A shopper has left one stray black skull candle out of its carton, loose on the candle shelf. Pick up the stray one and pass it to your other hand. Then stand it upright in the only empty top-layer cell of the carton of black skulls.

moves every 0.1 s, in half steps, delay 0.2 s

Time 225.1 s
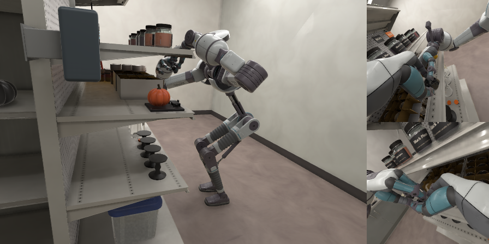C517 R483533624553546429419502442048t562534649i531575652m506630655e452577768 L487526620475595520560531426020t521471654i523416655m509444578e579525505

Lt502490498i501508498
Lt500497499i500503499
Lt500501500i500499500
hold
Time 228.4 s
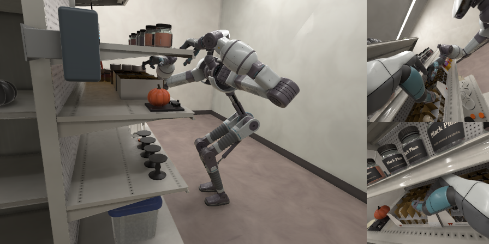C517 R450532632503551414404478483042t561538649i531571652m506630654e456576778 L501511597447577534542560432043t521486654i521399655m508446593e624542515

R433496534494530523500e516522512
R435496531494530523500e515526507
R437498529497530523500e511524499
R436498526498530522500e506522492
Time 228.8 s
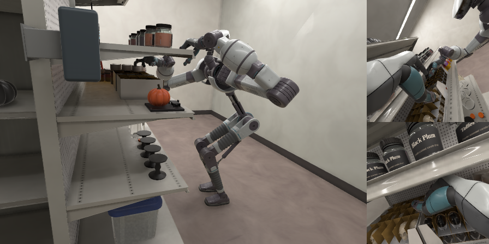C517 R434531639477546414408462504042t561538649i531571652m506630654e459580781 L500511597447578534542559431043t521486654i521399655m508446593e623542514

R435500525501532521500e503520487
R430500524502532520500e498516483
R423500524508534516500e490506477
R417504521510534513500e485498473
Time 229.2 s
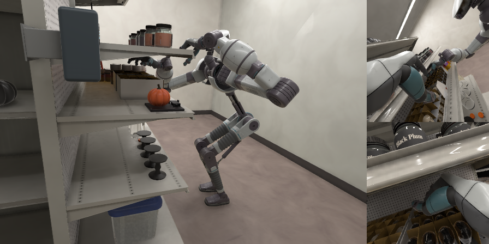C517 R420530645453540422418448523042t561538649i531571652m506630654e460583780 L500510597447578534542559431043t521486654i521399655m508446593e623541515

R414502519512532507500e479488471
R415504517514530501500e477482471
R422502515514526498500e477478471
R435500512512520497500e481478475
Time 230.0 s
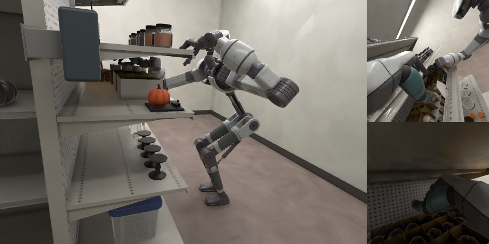C517 R389531653427547450432439540042t561538649i531571652m506630654e453578771 L500511597447578534542559431043t521486654i521399655m508446593e623542514

R500500500
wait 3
E498508
E494532
E488565
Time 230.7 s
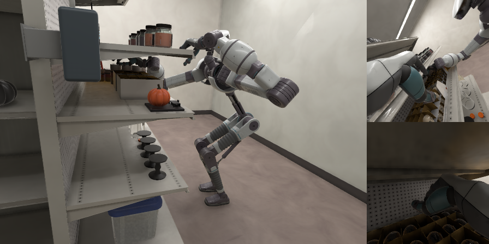C517 R388531653427548452433438541042t561538649i531571652m506630654e453578770 L500511597447578534542559431043t521486654i521399655m508446593e623542514

E482597
E479616
E479616
E482596
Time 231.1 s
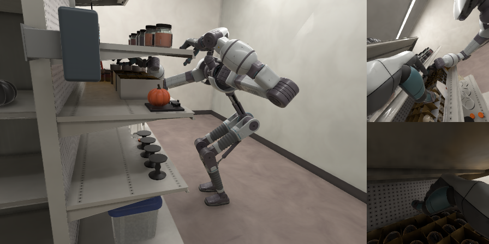C517 R388531653427548452433438541042t561538649i531571652m506630654e453578770 L500511597447578534542559431043t521486654i521399655m508446593e623542514

E488561
hold
hold
hold
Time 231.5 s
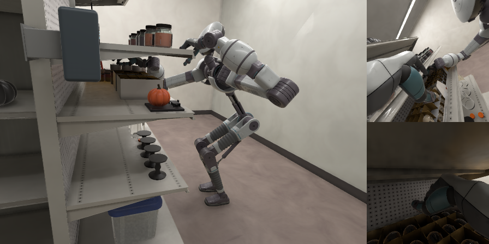C517 R388531653427548452433438541042t561538649i531571652m506630654e453578770 L500511597447578534542559431043t521486654i521399655m508446593e623542514

hold
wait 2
Rt500493500i499503501
Ri499507502
Rt500493501
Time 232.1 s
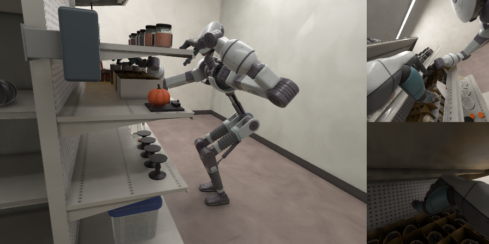C517 R388531653427548452433438541043t561537649i530572652m506630654e453578770 L500511597447578534542559431043t521486654i521399655m508446593e623542514

Rt500496500i500506501
Ri500505501
Rt500499500i500505501
Ri500505501
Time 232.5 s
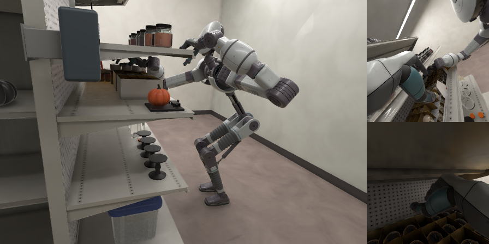C517 R388531653427548452433438541055t561530649i530581654m506630654e453578770 L500511597447578534542559431043t521486654i521399655m508446593e623542514

Ri500505500
Ri500504500
Ri500505500
hold
hold
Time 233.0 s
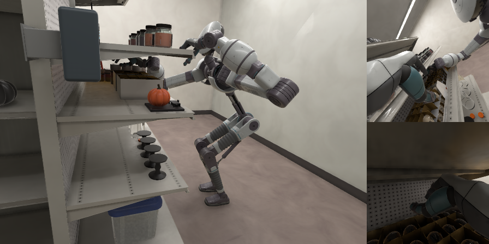C517 R388531653427548452433438541059t562530650i530588654m506630654e453578770 L500511597447578534542559431043t521486654i521399655m508446593e623542514

R517504503500494500500i500501500 L500524496500504500500
R538506506501488498500 L500552493499508497500
R564510510501478498500e527504553 L502582489498514496500
R578510509499472497500e533498569 L501602487497516493500
R582512511499468495500e538494574 L501614487497516493500
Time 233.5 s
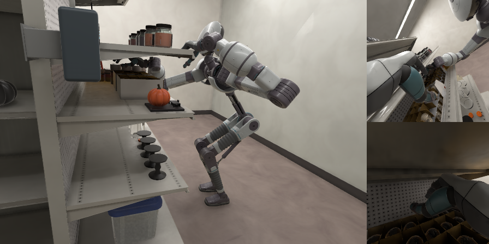C517 R393532654430549448430439537060t562530650i530590654m506630654e456579776 L500517596449578536540559430043t521486654i521399655m508446593e627544516

R577508508498468492500e536494568 L502618489495516492500
R569506506497468489500e533490562 L500618493492514493500
R563504503497468486500e531484558 L499616495491512492500
R558502504497468486500e530478555 L500614496489510491500
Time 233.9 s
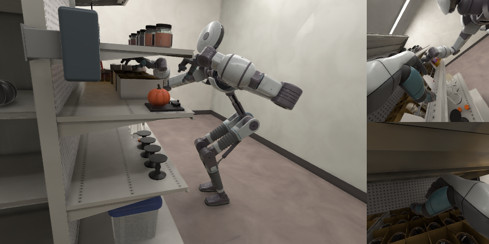C517 R410534655445550434422442521060t562530650i530590654m506630654e463578790 L501541594457581540534556424043t521486654i521399655m508446593e632546519

R554498504495470485500e528478551 L499614497488508488500
R548496501496470484500e524478545 L499616502487506490500
R545496499494470483500e524476542 L498616503486506489500
R542496500494472483500e524476542 L500614504485504491500
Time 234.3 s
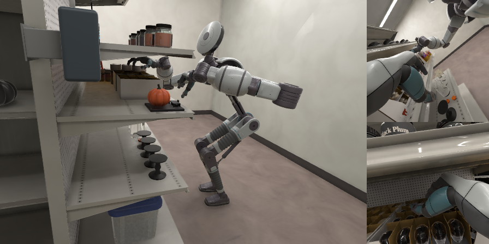C517 R423535655465553422413450505060t562530650i530590654m506630654e468574800 L501565593465586538531549418043t521486654i521399655m508446593e631544518

R542496500493472484500e524478538 L499614506483502490500
R544494501493472484500e525478536 L498612511483500490500
R545496499491472483500e523480535 L497614512481500489500
R545496499491470483500 L498614515480500490500
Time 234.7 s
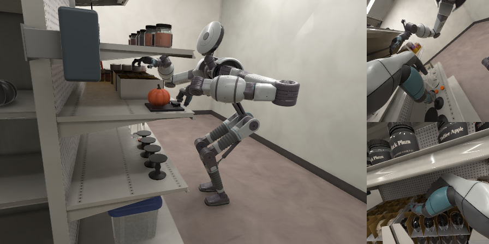C517 R433534655487552416409460489060t562530650i530590654m506630654e473569807 L501590594471591529532538413043t521486654i521399655m508446593e625540515

R546496497493470484500 L497614517480498490500
R550494497492470486500 L496612519479498492500
R556498496493470484500 L498612520479498492500
R562500493495470485500 L498612520479500492500
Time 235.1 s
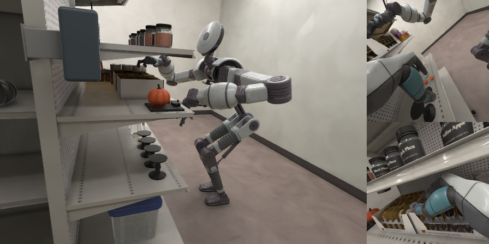C517 R444533654510548413409469472060t562530650i530590654m506630654e477565813 L501614597478596517535524409043t521486654i521399655m508446593e610537510

R566498491498470485500 L498612520478500494500
R574502486502472485500 L497614521480500495500
R579508482505472484500 L497612524480500498500e390524490
R579518477508472484500 L498614522479500499500e390534497
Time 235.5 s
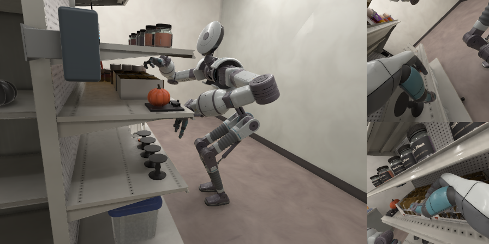C517 R458532653533543416414478455060t562530650i530590654m506630654e478563814 L500638600483599502536508407043t521486654i521399655m508446593e590540506

R573528476510474483500 L495612520480500502500e396542503
R557532478511478486500 L500616523485500502500
R540530484508484491500 L497614521487502506500
R519518492505492496500 L498614520489502507500
